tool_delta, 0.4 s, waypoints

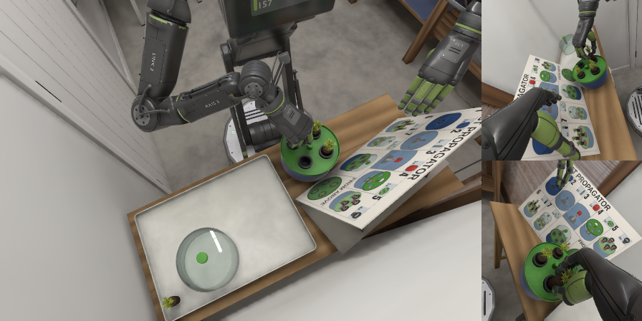R 82 683 338, 0 100 1, 86 0 -51, 18, tips 15 28 125, 24 61 125, 7 62 125, -10 41 61, -22 40 55. L 367 593 405, 1 100 -1, 61 0 80, 96, tips 15 12 123, 21 -106 124, 4 -106 125, -13 -107 122, -28 -104 102. Base. Camera 811, -9 93 37, 100 9 0

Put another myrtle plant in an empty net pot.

R500500524500500500485t501504499i500498499m500498500r500500500l500500500 L500500500 B500500500
